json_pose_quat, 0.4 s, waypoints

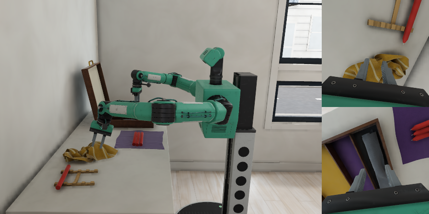R 543 -384 177, 1 0 -100, 17 99 1, 48. L 708 265 110, 28 0 -96, 96 5 28, 31. Base. Camera 405 1667 686, -2 -97 -25, -100 1 2
{"right": {"position": [0.543, -0.384, 0.177], "rotation": [0.004, 0.084, 0.996, 0.002], "gripper": 0.048}, "left": {"position": [0.708, 0.265, 0.110], "rotation": [0.103, 0.684, 0.716, 0.096], "gripper": 0.031}, "base": [0.000, 0.000, 0.000]}

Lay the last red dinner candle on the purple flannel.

{"right": {"position": [0.544, -0.384, 0.177]}, "left": {"position": [0.789, 0.390, 0.099], "rotation": [0.137, 0.672, 0.716, 0.133]}}
